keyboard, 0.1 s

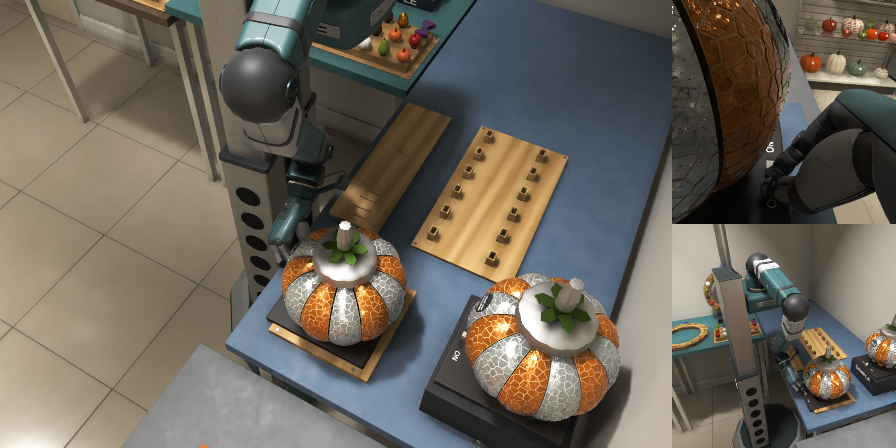R -67 956 620, 28 81 -52, -79 -12 -61, 0, tips 15 40 124, 17 52 126, 6 43 69. Base. Camera 978, 0 79 61, 100 0 0

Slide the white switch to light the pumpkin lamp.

> a2 s3
